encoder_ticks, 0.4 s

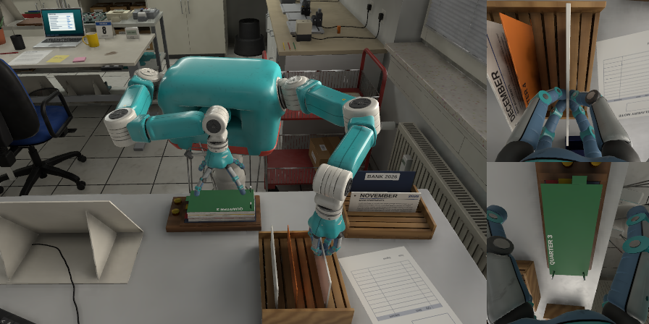R joints 95 13 -64 90 -94 98 128, 378 73 886, 4 2 -100, -84 55 -2, 126, tips 0 -95 107, 94 0 109, 0 96 108, -96 0 108. L joints 92 62 -85 65 -77 86 167, 586 386 877, 0 0 -100, -83 56 0, 5, tips 0 8 123, 9 0 123, 0 -9 123, -8 0 123. Torso joints 322. Base. Camera 1230 325 1583, -80 -17 -57, -19 98 -2
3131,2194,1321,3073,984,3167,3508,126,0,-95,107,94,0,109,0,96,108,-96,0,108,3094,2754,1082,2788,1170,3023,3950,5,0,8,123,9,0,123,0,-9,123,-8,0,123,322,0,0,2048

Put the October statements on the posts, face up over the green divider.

3214,2239,1364,3094,1028,3138,3426,126,0,-95,107,95,0,108,0,96,108,-96,0,109,3192,2754,1101,2729,1191,3143,3920,0,0,-1,117,-5,0,114,0,5,115,7,0,114,322,0,0,2048
